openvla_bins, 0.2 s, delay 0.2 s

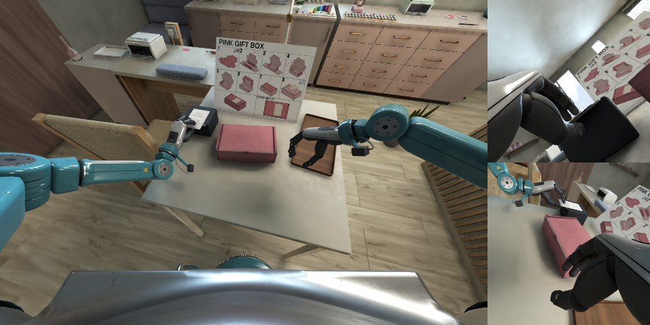R 175 -13 511, -27 69 67, -66 -64 39, 36, tips 15 21 124, 21 72 125, 4 72 125. L -210 -146 658, 21 -41 89, -12 89 44, 14, tips 16 -29 124, 21 -58 126, 4 -58 126. Base. Head 0 56. Camera 1321, 0 -56 -83

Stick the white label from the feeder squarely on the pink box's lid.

128 128 128 128 128 128 96 128 128 128 128 128 128 128 128 128 128 128 128 128 128 128 0 127 126 128 128 129 128 128 130 128 128 128 128 128 128
